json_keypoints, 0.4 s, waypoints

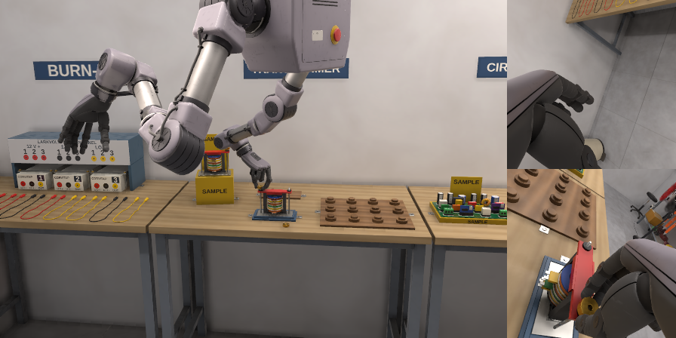R 396 -366 119, 0 0 -100, -98 -19 0, 18, tips 14 29 125, 22 62 126, 5 62 126, -12 43 56, -28 40 51. L 361 395 415, -16 28 -95, -99 -2 16, 96, tips 15 12 123, 26 -105 124, 5 -106 125, -16 -106 122, -40 -102 103. Base. Camera -731 1126 686, 59 -76 -26, -79 -61 -2
{"right": {"points": [395.3, -365.8, 239.2, 414.1, -362.7, 119.2, 377.0, -369.9, 119.2], "thumb": [14.2, 29.3, 124.9], "index": [21.8, 61.8, 125.6], "middle": [5.0, 62.4, 125.9], "ring": [-11.8, 42.8, 55.7], "little": [-27.8, 40.3, 51.0]}, "left": {"points": [380.1, 361.1, 528.3, 303.5, 393.6, 424.1, 418.0, 395.9, 405.3], "thumb": [15.0, 12.0, 123.1], "index": [25.9, -105.4, 124.4], "middle": [5.0, -106.2, 125.3], "ring": [-16.1, -106.4, 121.7], "little": [-39.7, -102.0, 103.2]}, "base": [0.0, 0.0, 0.000]}

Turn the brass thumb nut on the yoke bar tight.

{"right": {"points": [395.6, -366.1, 238.3, 411.9, -352.7, 118.4, 380.2, -379.9, 118.3], "thumb": [14.2, 26.9, 124.4], "index": [21.8, 64.0, 125.2], "middle": [5.0, 64.6, 125.7], "ring": [-11.6, 42.4, 55.7], "little": [-27.8, 39.3, 51.0]}, "left": {"points": [380.0, 361.3, 528.2, 303.4, 393.8, 424.1, 417.8, 396.1, 405.2]}, "base": [-0.1, 0.0, 0.000]}
